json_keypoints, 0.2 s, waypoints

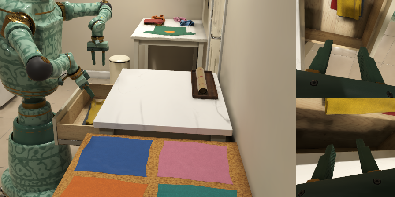R 354 -114 845, 41 35 -84, -51 85 10, 36. L 327 177 912, 1 0 -100, -100 0 -1, 44. Base. Camera 791 -1621 1461, -9 92 -38, 99 11 2
{"right": {"points": [305.4, -155.3, 946.7, 368.5, -137.7, 842.4, 339.9, -89.7, 848.3]}, "left": {"points": [325.1, 176.5, 1032.3, 294.7, 177.0, 911.9, 358.7, 176.7, 912.8]}, "base": [0.0, 0.0, 0.000]}

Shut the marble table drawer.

{"right": {"points": [301.9, -161.6, 942.3, 368.2, -142.9, 839.7, 343.5, -90.3, 850.3]}, "left": {"points": [325.5, 181.1, 1037.0, 294.7, 182.7, 916.7, 358.6, 180.8, 917.3]}, "base": [-0.1, 0.1, 0.000]}
